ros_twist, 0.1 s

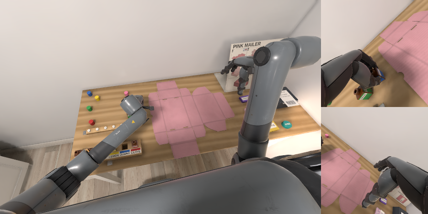R 436 -382 321, 0 0 -100, 100 0 0, 96, tips 17 -13 122, 29 106 123, 6 107 125, -18 107 121. L 565 8 48, 0 0 -100, -99 15 0, 23, tips 16 -26 123, 25 -65 125, 6 -66 124, -13 -41 64. Base. Camera 120 -15 712, 54 -12 -83, -21 -98 0

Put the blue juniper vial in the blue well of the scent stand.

right_twist: {linear: {x: 0.000, y: 0.000, z: 0.000}, angular: {x: 0.00, y: 0.00, z: 0.00}}
right_gripper: {position: 0.096}
right_thumb: {thumb_x: 0.000, thumb_y: 0.000, thumb_z: 0.000}
right_index: {index_x: 0.000, index_y: 0.000, index_z: 0.000}
right_middle: {middle_x: 0.000, middle_y: 0.000, middle_z: 0.000}
right_ring: {ring_x: 0.000, ring_y: 0.000, ring_z: 0.000}
left_twist: {linear: {x: -0.107, y: 0.056, z: 0.092}, angular: {x: 0.00, y: 0.00, z: 0.08}}
left_gripper: {position: 0.008}
left_thumb: {thumb_x: 0.000, thumb_y: 0.000, thumb_z: 0.000}
left_index: {index_x: 0.000, index_y: 0.000, index_z: 0.000}
left_middle: {middle_x: 0.000, middle_y: 0.000, middle_z: 0.000}
left_ring: {ring_x: 0.000, ring_y: 0.000, ring_z: 0.000}
cmd_vel: {linear: {x: 0.000, y: 0.000}, angular: {z: 0.00}}
